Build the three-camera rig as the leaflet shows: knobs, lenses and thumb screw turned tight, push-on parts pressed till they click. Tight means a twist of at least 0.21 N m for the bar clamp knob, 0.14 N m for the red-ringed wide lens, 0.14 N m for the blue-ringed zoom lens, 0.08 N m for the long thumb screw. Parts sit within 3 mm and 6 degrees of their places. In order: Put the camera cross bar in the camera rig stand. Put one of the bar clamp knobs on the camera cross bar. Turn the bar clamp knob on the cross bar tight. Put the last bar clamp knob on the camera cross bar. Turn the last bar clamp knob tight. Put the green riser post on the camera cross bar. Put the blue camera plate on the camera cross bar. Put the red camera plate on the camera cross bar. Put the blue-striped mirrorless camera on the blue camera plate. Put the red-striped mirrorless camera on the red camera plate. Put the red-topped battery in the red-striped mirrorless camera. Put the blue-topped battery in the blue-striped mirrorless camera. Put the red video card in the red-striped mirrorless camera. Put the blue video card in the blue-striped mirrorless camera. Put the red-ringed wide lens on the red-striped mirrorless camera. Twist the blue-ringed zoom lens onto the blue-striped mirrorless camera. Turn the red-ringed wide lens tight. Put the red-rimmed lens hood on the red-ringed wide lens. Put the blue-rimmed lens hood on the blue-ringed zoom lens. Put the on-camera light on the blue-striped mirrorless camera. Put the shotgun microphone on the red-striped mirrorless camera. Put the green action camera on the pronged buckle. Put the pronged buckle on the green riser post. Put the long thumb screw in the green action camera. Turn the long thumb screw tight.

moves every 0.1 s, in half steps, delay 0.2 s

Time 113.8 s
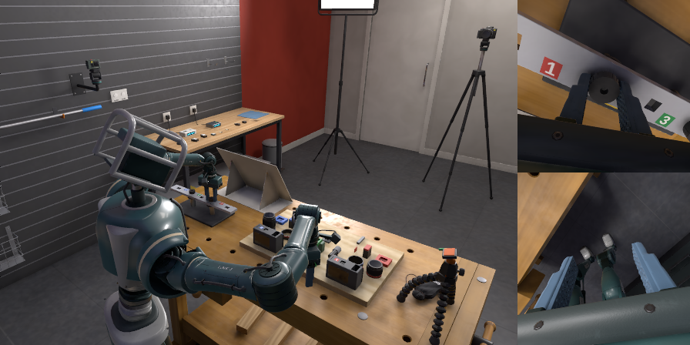C524 R532693476500600500523500403064e506639407 L436724662500600501408500540031e375654622

L500500500500500500515
hold
hold
hold
L500492500
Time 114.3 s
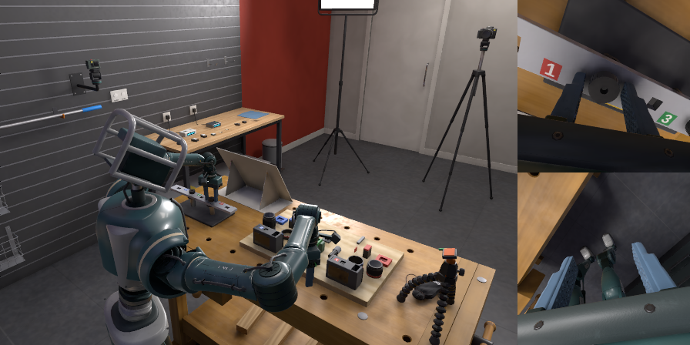C524 R532693476500600500523500403064e506639407 L436724662500600501409500541046e375654622

L500476500
L498460502500492500500
L493448505500478500500
L486454512500452500500
L476476520500422500500
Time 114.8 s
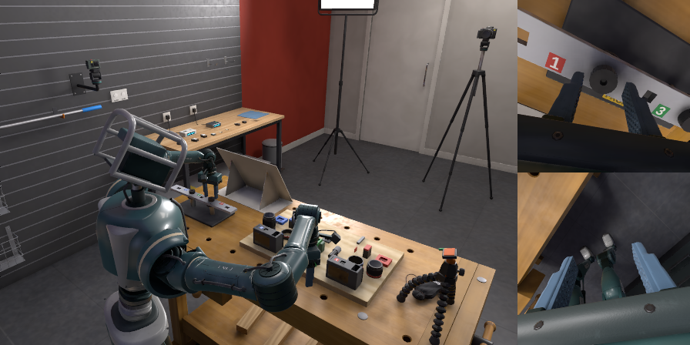C524 R532693476500600500523500403064e506639407 L436718662500600501407500537046e374653622

L470494525498402500500
L465500527498394502500e492496499
L467500527500392502500
L467500527502390500500
L466502525500390500500
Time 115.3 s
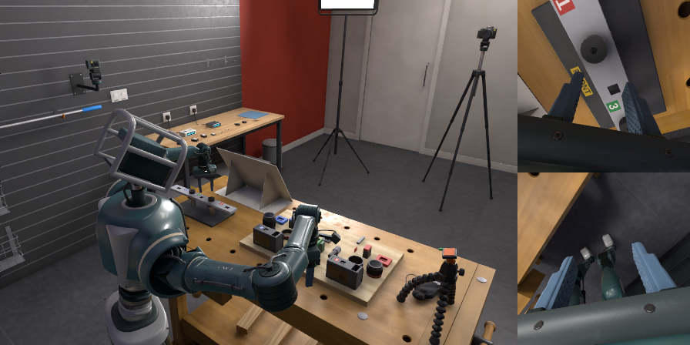C524 R532693477500600500523500403064e506640407 L429713668499600500407499462046e371652622

L465502527500390500500
L470500525500392500500
L468500525500392500500
L468500525500392500500e496494499
L465500527500392500500
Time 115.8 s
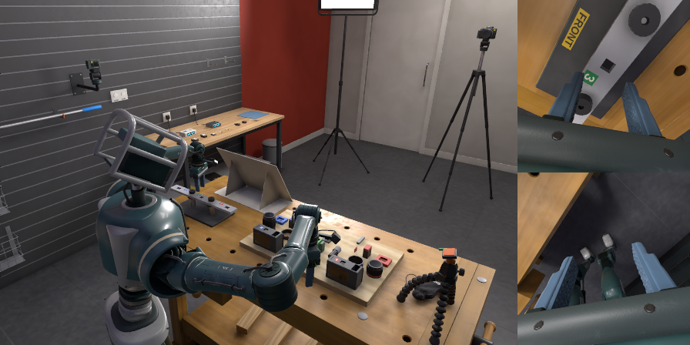C524 R532693476500600500523500403064e506640407 L420713675499600500490500401046e368653621

L467500527500390500500
L467502527500392502500
L472504524500402502500
L476508520502416500500
L482512513502442500500
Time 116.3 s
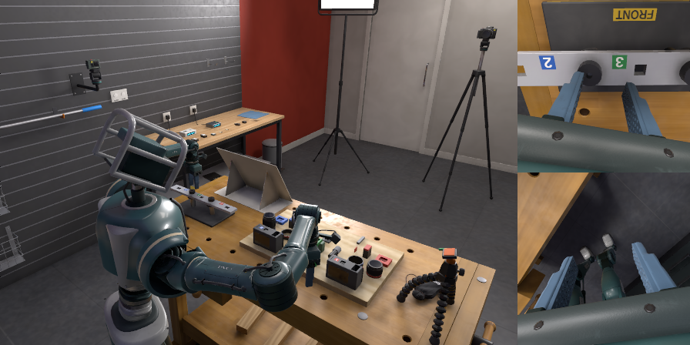C524 R532693476500600500523500403064e506639407 L412714681499600499570500428046e368653621

L491514507500472500500
L498512502
hold
L500502500
hold
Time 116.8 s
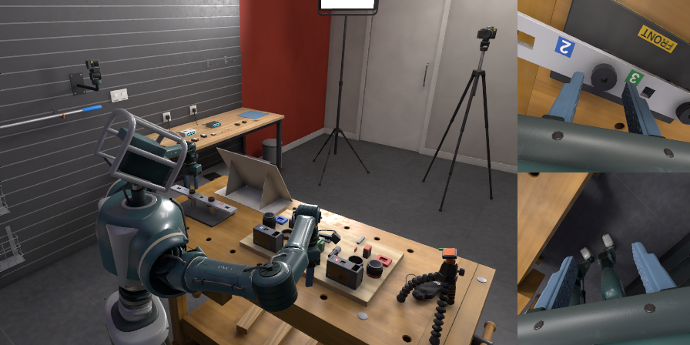C524 R532693476500600500523500403064e506639407 L409717683499600499590501457046e368654621

hold
L500516500
L498532498
L498536498
L498530500
L500516500
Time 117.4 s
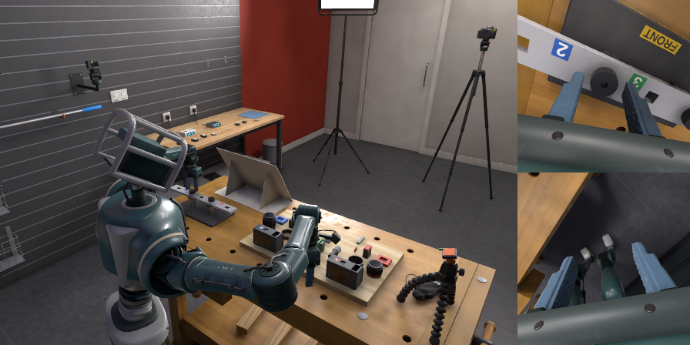C524 R532693476500600500523500403064e506639407 L408721683499600500590501456046e369655621

hold
hold
L500500500500500500494
hold
L500500500500500500494
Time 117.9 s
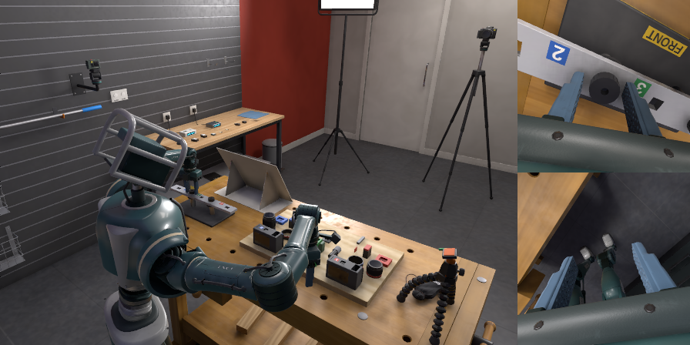C524 R532693476500600500523500403064e506639407 L408724683499600500590501456044e369656622

hold
L500500500500500500494
hold
L498500502502500500494
hold
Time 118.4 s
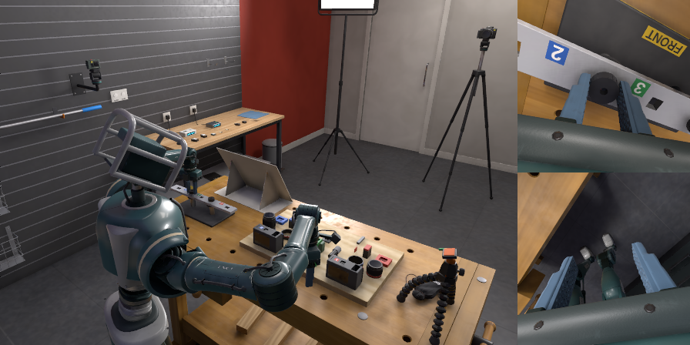C524 R532693476500600500523500403064e506639407 L408724683499600499590501456031e369656622

hold
hold
L500500502500536502500
L500500502500574502500
L498500502500606500500
L498500502500614500500e500496498
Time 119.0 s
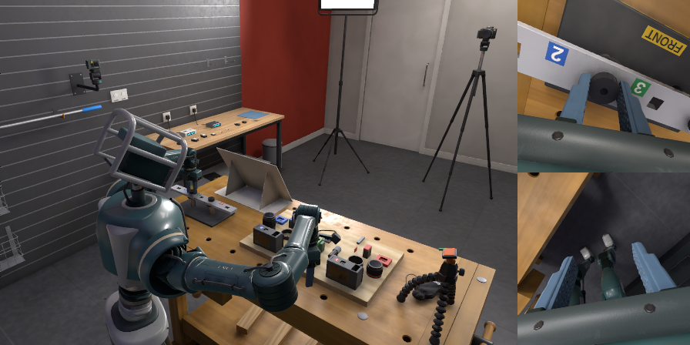C524 R532693476500600500523500403064e506639407 L408724683499600500586501449031e369656622

L496500501502604502500
L498500502502584500500
L498500502500550500500
hold
hold
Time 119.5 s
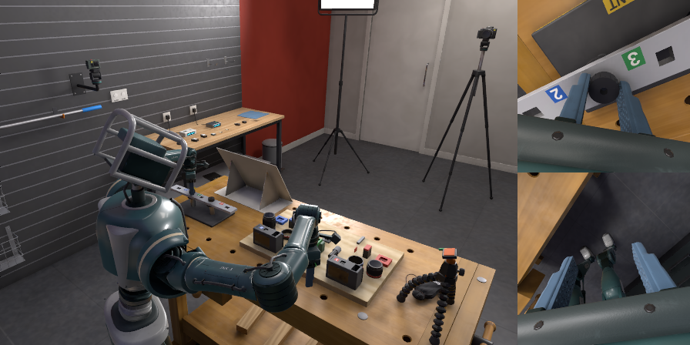C524 R532693476500600500523500403064e506639407 L408724683499600500516500401032e368656621

hold
L502500502502526500504
L502500502502546500500
L500500502500538500500
L498500502500514500504
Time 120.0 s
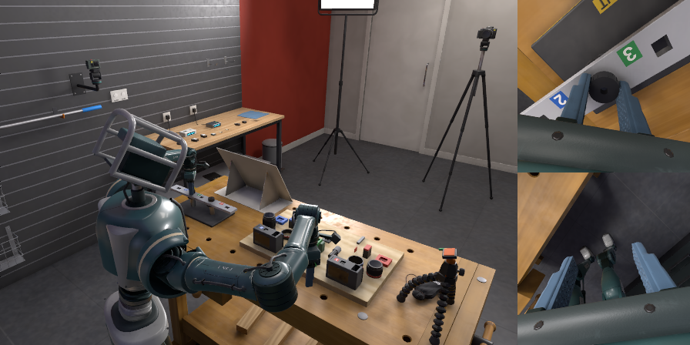C524 R532693476500600500523500403064e506639407 L408724683499600500501500400030e369656621

hold
hold
hold
hold
L498500502502502500517
hold
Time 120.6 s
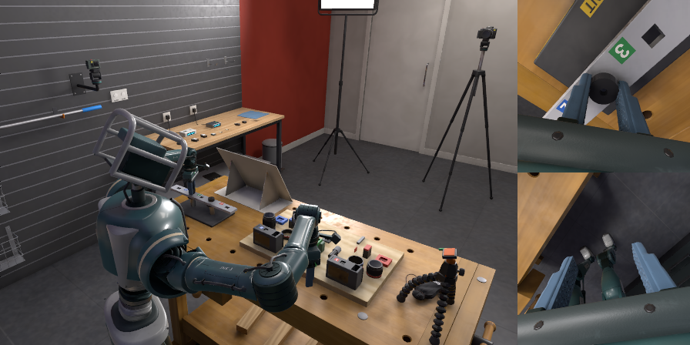C524 R532693476500600500523500403064e506639407 L409724683499600500485500401029e369656621

L500500502500500500500
hold
L502492500
L500476500
L505458493500498500512
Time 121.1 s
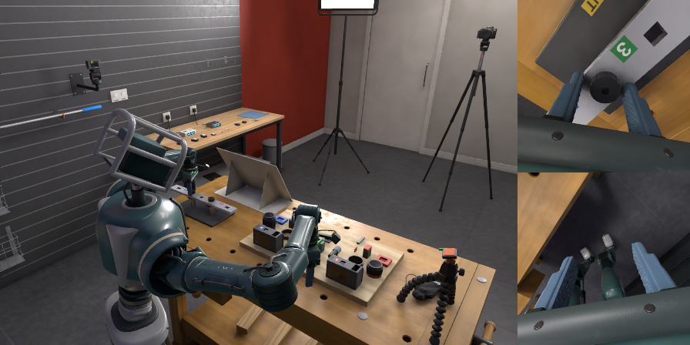C524 R532693476500600500523500403064e506639407 L408724683499600500485500401046e369656621

L514446478500496500500
L531450456500492500500
L548468431500488500500
L559484414500486502500
L564488407498484500500e490492496
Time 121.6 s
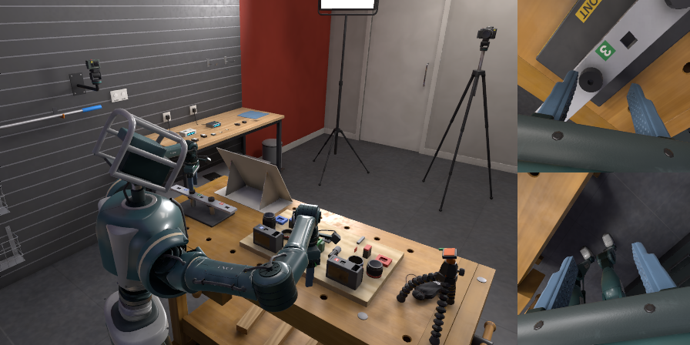C524 R532693476500600500523500403064e506639407 L413713677499600501489501401058e365654621

L564490403498482500500e500492500
L565490401498482500500e508490501
L564492403498484500500
L566492405498484500500
L566490405500482500500
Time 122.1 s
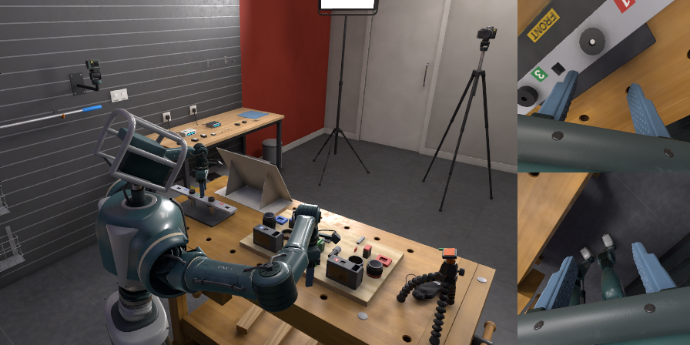C524 R532693476500600500523500403064e506639407 L432710651499600501505501400058e364652620

L566490403500482500500
L564490403498484500500
L564490407498484500500e556476503
L566490405498482500500
L566490405500482500500
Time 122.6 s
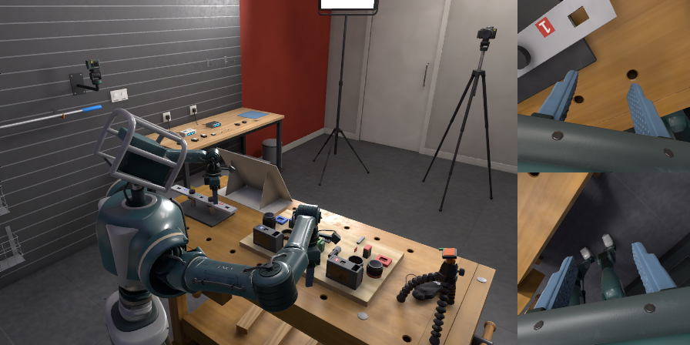C524 R532693476500600500523500403064e506639407 L447707629499600501518501402058e372650622

L564490403500484500500
L564490405500484498500
L564490405498482500500e581476485
L566490405498482500500e584474479
L566488405500482500500e588474472
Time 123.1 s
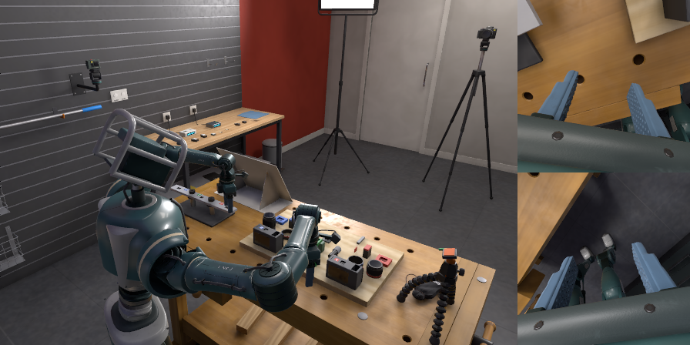C524 R532693476500600500523500403064e506639407 L465705605499600501533501406058e391644621

L564490405500484498500
L564490405498484498500
L564490405498484500500
L564490405500484500500
L564490405500482500500
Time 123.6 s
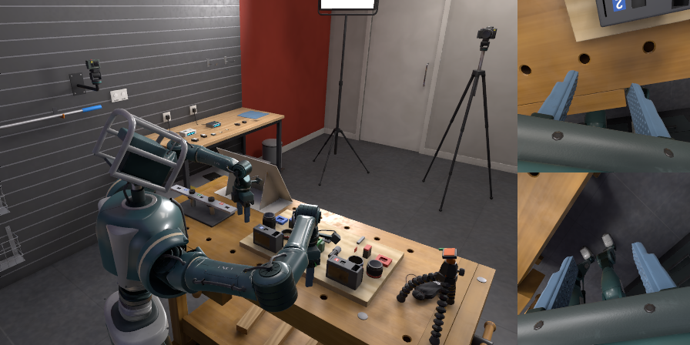C524 R532693476500600500523500403064e506639407 L482702580500600500548500412058e414638614

L564490405500482498500
L564490407500484498500
L561492413500486500500e567492426
L553492422498486500500
L538494443498490498500
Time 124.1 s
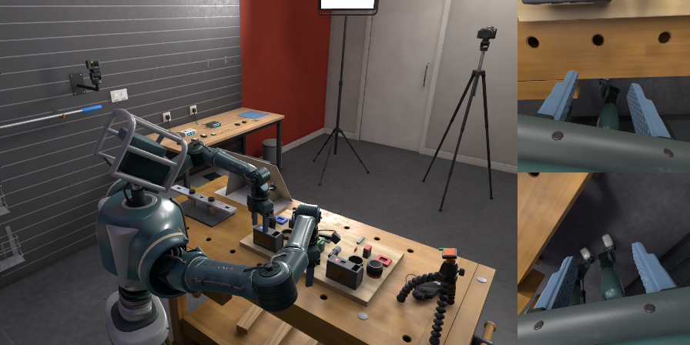C524 R532693476500600500523500403064e506639407 L500699556500600501560501420058e436636598

L519496473
L505498493500498500500
hold
hold
hold
